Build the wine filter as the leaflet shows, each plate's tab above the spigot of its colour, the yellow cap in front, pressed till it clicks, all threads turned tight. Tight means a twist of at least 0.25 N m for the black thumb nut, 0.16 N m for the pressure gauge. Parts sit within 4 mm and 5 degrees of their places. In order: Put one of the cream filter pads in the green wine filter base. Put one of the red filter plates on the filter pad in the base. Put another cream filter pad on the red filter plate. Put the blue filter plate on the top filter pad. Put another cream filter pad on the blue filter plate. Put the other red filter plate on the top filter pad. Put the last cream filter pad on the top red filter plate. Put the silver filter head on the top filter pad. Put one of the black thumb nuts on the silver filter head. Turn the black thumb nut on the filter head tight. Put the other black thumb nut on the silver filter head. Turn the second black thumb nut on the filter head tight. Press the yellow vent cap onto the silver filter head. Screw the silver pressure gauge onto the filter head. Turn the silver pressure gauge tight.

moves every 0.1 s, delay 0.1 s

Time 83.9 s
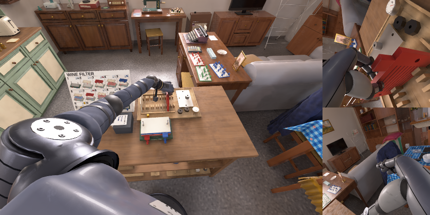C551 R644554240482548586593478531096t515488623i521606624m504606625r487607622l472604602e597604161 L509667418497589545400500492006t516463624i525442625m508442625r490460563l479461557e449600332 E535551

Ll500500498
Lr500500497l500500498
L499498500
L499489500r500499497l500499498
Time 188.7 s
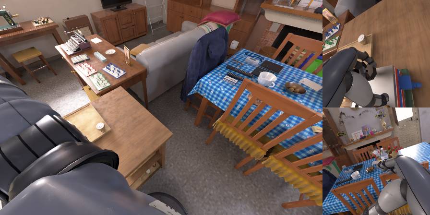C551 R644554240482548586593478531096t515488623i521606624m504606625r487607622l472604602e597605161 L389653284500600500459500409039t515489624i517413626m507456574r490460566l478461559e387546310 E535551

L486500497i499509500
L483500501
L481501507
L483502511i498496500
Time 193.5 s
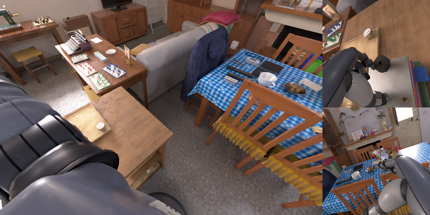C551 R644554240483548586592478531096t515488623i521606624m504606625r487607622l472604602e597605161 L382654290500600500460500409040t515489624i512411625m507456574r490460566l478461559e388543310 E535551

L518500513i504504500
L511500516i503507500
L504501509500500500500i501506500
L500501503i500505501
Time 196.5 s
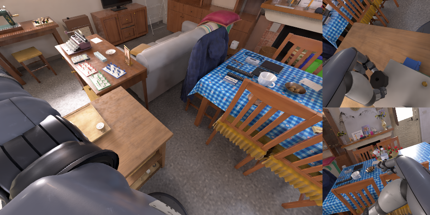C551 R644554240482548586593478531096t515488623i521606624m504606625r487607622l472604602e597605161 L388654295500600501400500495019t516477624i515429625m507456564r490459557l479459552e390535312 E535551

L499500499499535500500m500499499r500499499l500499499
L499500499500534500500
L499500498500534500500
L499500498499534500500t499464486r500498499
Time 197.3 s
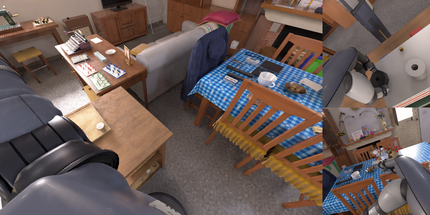C551 R644554240482548586593478531096t515488623i521606624m504606625r487607622l472604602e596605161 L388654295500600500443500582017t523475624i514430625m507455563r490457556l478458551e395530317 E535551

L499500499500534500500t493466486
L499500499500534500500
L499499499500535500500t491466486
L498499499499535501500
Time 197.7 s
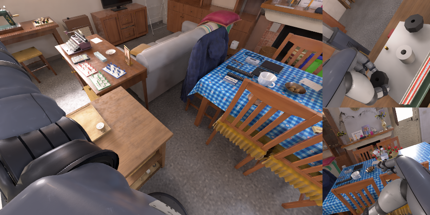C551 R644554240482548586593478531096t515488623i521606624m504606625r487607622l472604602e596605161 L388655295500600501488500599017t524475624i514431625m507455563r490457556l478458551e400529322 E535551

L498499500499535501500t489466486i507537483
L498499500500535501500
L500499500500532500500t488466486e532506526
L500499500500528500500e529507522
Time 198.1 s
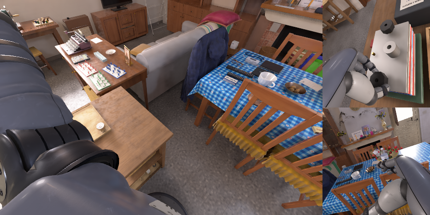C551 R644554240483548586593478531096t515488623i521606624m504606625r487607622l472604602e596605161 L387655294499600500536500593017t525475624i514431625m507455563r490457556l478458551e410530331 E535551

L500499500500525500500t485466486i507537483e527508519
L500499500500518499500
L500499501500510500500t482466486
hold
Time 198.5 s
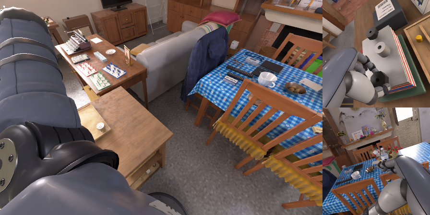C551 R644554240482548586593478531096t515488623i521606624m504606625r487607622l472604602e597605161 L388655294500600500560500580016t527474623i514431625m507455563r490457556l478458551e417533336 E535551

L499499501500503500500
hold
Li507538483
Lt485467487i507537484
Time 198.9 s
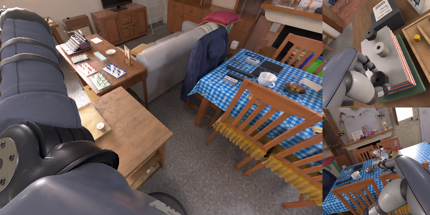C551 R644554240482548586593478531096t515488623i521606624m504606625r487607622l472604602e597605161 L388655294500600500561500580016t526474624i514431625m507455563r490457556l478458551e418533336 E535551

Lt495485496i504519495
Lt500501500i500499500e496499497
Lt499502500i500498500
Lt498503500i500497500
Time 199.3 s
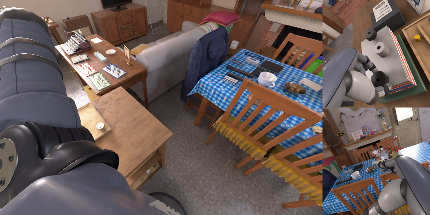C551 R644554240482548586593478531096t515488623i521606624m504606625r487607622l472604602e597605161 L387654294500600500561500579019t528476624i514429625m507455563r490457556l478458551e416532336 E535551

Lt498503500i500497500
Lt495509500i500492500m500501503r500502502l500501502
Lt492509501m500501507r500501504l500501503
Lt492506501i501496500m500502507r500502507l501502506
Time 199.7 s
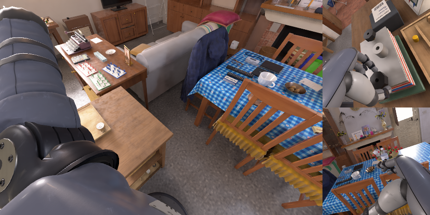C551 R644554240482548586593478531096t515488623i521606624m504606625r487607622l472604602e597605161 L387654294500600500562500578029t523484624i514422625m507456566r490458558l478459552e416532335 E535551

Lt493502500i501499500m500500506l500501504
Lt496500500m500500505r500500504l500500503
Lt497500500r500500502l500500502e495497497
Lr500500502
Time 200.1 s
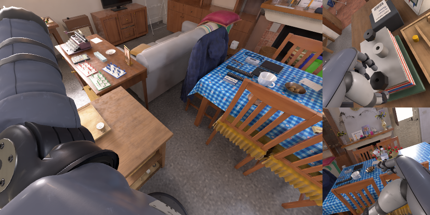C551 R644554240482548586593478531096t515488623i521606624m504606625r487607622l472604602e597605161 L387654294500600500562500578032t516486624i515421625m507457573r490459563l478460557e416532335 E535551

L500494500r500500502e496492495
L500484500r500500502l500500501e500484494
L492479502501499503500r500501501e504480496
L478479505502499507500r500501501
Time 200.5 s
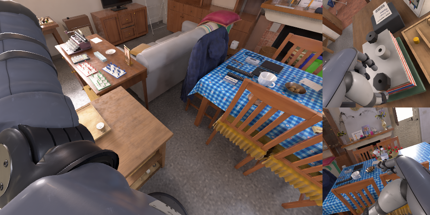C551 R644554240482548586593478531096t515488623i521606624m504606625r487607622l472604602e597605161 L386649295499600501562500578032t515486624i515421625m507457574r490459566l478460559e416526333 E535551

L465489507503498509500l501501501e494495494
L456503507503498508500e479506489
L453515504501498505500e475518490
L453521501499498501500
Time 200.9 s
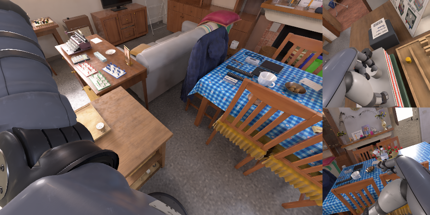C551 R644554240482548586593478531096t515488623i521606624m504606625r487607622l472604602e596605161 L369649297488599504560504580032t515486624i515421625m507457574r490460566l479461560e410528330 E535551

L456525499498498497500
L458527498497499493500
L462531496496499491500
L466534494496499490500
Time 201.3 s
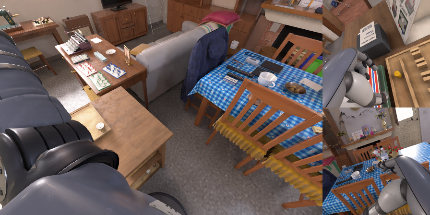C551 R644554240482548586593478531096t515488623i521606624m504606625r487607622l472604602e596605161 L351661296497600499558503582032t515486624i515421625m507457574r490460566l479461560e396539321 E535551

L476532494497499491500
L487525496499500494500
L495515498
L499505500500500500500
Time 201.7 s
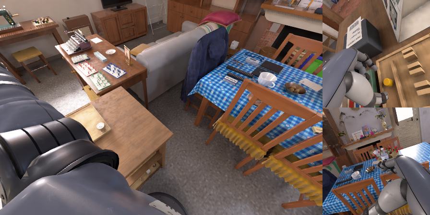C551 R644554240482548586592478531096t515488623i521606624m504606625r487607622l472604602e597605161 L345672294506600496557499582032t515486624i515421625m507457574r490460566l479461560e390551314 E535551

L500500500
hold
hold
hold
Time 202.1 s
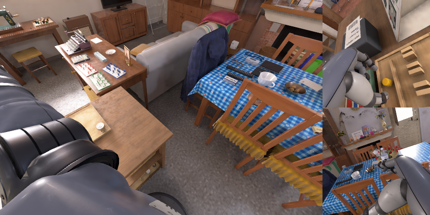C551 R644554240482548586593478531096t515488623i521606624m504606625r487607622l472604602e597605161 L345672294506600496557500582032t515486624i515421625m507457574r490460566l479461560e389551314 E535551

L500507500t500495500i500505500
L500514500t500499500i500501500
L500518499t500488499i501511499m500500499r500500499l500500499
L499517500t500498500i500503500m500500501r500499500l500499500
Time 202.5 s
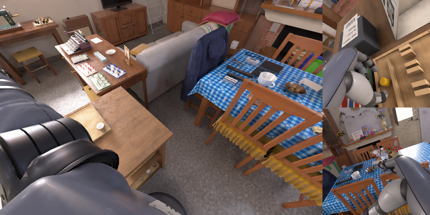C551 R644554240482548586593478531096t515488623i521606624m504606625r487607622l472604602e596605161 L344677294506600496557500582026t515482624i515425625m507457574r490460566l479461559e388556311 E535551

L499510500t500496500i500504500l500500501
Lt500499500i500501500l500500501
Lt501482496i502518496m500500498r500500498l500500499
L501500500t500498500i500502500m499500500r500501500l500500499
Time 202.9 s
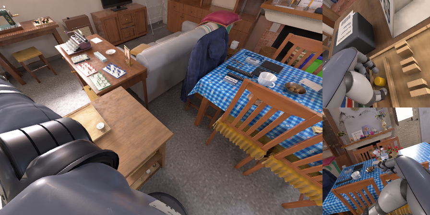C551 R644554240482548586593478531096t515488623i521606624m504606625r487607622l472604602e597605161 L344679294506600496557500582015t516475624i516432625m507457574r490459566l479461560e387558310 E535551

Lt501490498i501509498m500500499r500500499
Lt499507502i498492502m500500501r500500501l500500501
Lt499501501i499500501
Lt499500501i499499501
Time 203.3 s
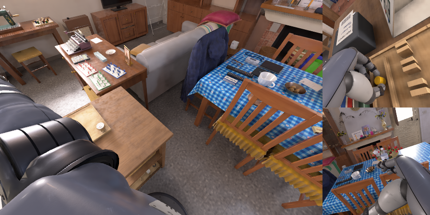C551 R644554240482548586593478531096t515488623i521606624m504606625r487607622l472604602e597605161 L344679294506600496557500582012t515472624i515434625m507457574r490460566l478461560e387558310 E535551

Lt500496500i500503500
Lt500495500i500504500
Lt500496500
Lt500497500i500504500
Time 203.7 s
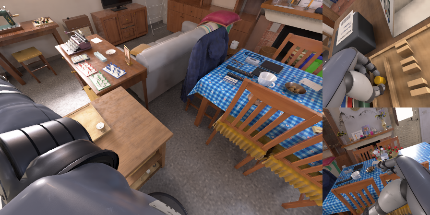C551 R644554240482548586593478531096t515488623i521606624m504606625r487607622l472604602e597605161 L344679294506600496557500582006t515468624i515437625m507457574r490460566l478461560e387558310 E535551

Lt500501500i500501500
Lt500494498i501507498m500500499r500500499l501500499
Lt501485495i502515495m500500497r500500497l501500497
Lt502479492i503520492
Lt502480493m500500497r500500497
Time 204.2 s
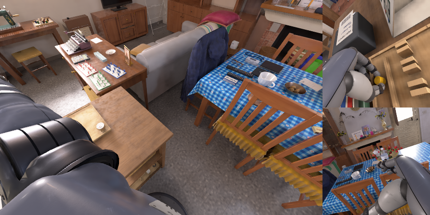C551 R644554240482548586593478531096t515488623i521606624m504606625r487607622l472604602e597605161 L344679294506600496557500582003t515467624i516440625m507457572r490460564l479461558e387558310 E535551

Lm500500497r500500497l500500498
Lm500500497l500500498
Lm500500497r500500497l501500498
Lm500500497r500500497l501499498
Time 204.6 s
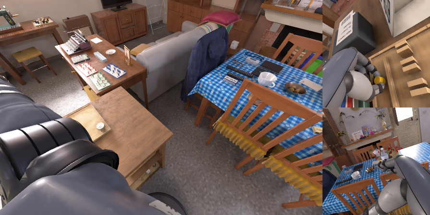C551 R644554240482548586593478531096t515488623i521606624m504606625r487607622l472604602e597605161 L344679294506600496557500582003t515466624i516440625m507456569r491460561l479461555e387558310 E535551

L500498500
L500489500m500500497r499499497l500500498
L501477499m500500497l500500498
L506464496500496503500
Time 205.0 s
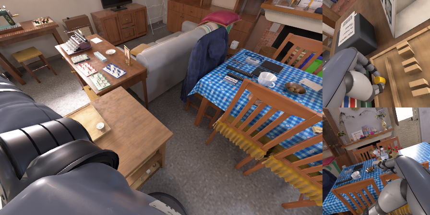C551 R644554240483548586593478531096t515488623i521606624m504606625r487607622l472604602e597605161 L345675294506600496557500582003t515466624i516440625m507456565r490459558l479460553e389554312 E535551

L513456491501492505500
L522454486502489507500m500499499r500499499l500499499
L530457481502487508500
L536463477502485507500
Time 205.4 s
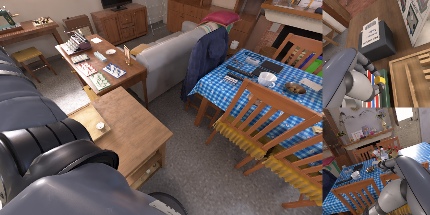C551 R644554240483548586593478531096t515488623i521606624m504606625r487607622l472604602e597605161 L353656288496600499544502590003t515466624i516440625m507456563r490459557l478459551e397536321 E535551

L539469476502484504500t503481493m500499499r500498499l500499499
L541476477501483499500
L541483478501482495500
L538495481500483491500
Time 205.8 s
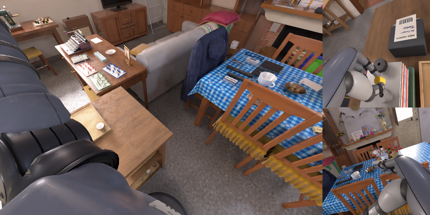C551 R644554240482548586593478531096t515488623i521606624m504606625r487607622l472604602e596605161 L370645279495600500520501598004t516466624i516440625m507455563r490457556l478458551e402525323 E535551

L532505485499486489500
L522514491499489491500
L511517496500493495500
L504511499500496498500
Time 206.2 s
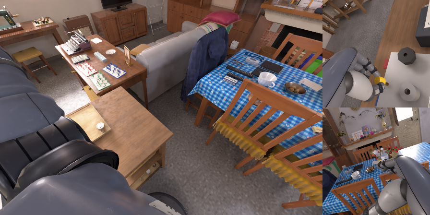C551 R644554240482548586593478531096t515488623i521606624m504606625r487607622l472604602e597605161 L380649275506600500504500600004t516466624i516440625m507455562r490457556l478458551e397526317 E535551

hold
L501500500
hold
L500501500
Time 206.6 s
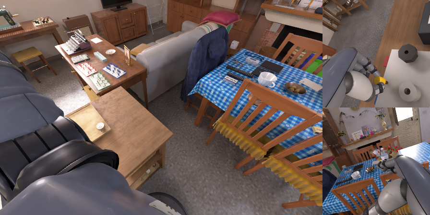C551 R644554240482548586593478531096t515488623i521606624m504606625r487607622l472604602e597605161 L381650274507600500503500600004t516466624i516440625m507455562r490457556l478458551e396527317 E535551

L500503501498500500500
L500506501497500500500
L500507500497500500500
L500508500
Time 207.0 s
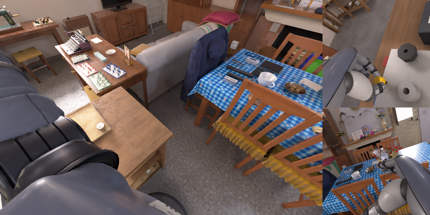C551 R644554240482548586593478531096t515488623i521606624m504606625r487607622l472604602e597605161 L381652274507600497502503600004t516466624i516440625m507455562r490457556l478458551e396529317 E535551

L500507500499500500500
L500507500
L500507500
L500506500
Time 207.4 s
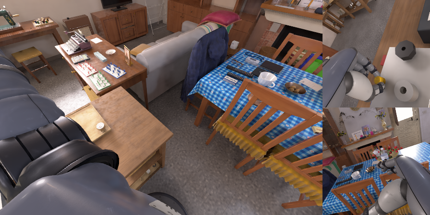C551 R644554240482548586593478531096t515488623i521606624m504606625r487607622l472604602e597605161 L381655274507600496502504600004t516466624i516440625m507455562r490457556l478458551e395533318 E535551

L500506500
L500507500
hold
L500506500
